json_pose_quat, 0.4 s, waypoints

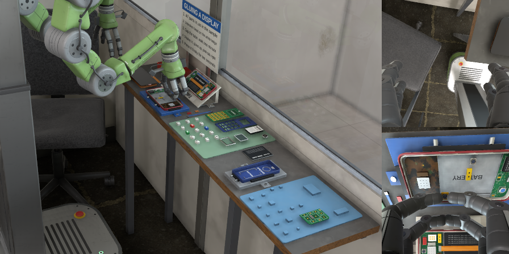R 458 -95 31, 17 -1 -99, 0 100 -1, 5, tips 18 -10 131, 18 11 131, -18 6 129, -18 -6 129. L 352 314 78, 0 0 -100, 12 -99 0, 126, tips 18 74 147, 18 -74 147, -18 -74 147, -18 74 147. Base. Camera -406 -1742 961, 43 76 -49, 88 -47 5
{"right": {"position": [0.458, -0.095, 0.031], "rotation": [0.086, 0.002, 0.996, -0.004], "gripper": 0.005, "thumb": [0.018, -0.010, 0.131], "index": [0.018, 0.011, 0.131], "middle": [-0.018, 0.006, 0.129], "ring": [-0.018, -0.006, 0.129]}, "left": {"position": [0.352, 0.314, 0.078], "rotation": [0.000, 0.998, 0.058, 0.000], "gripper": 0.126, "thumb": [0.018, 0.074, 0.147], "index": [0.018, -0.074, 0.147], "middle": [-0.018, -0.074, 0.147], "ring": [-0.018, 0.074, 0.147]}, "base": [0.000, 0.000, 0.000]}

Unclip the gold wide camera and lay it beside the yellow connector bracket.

{"right": {"position": [0.450, -0.061, 0.023], "rotation": [0.086, 0.002, 0.996, -0.003], "gripper": 0.000, "thumb": [0.018, -0.003, 0.127], "index": [0.018, -0.001, 0.125], "middle": [-0.018, -0.002, 0.124], "ring": [-0.018, 0.001, 0.125]}}
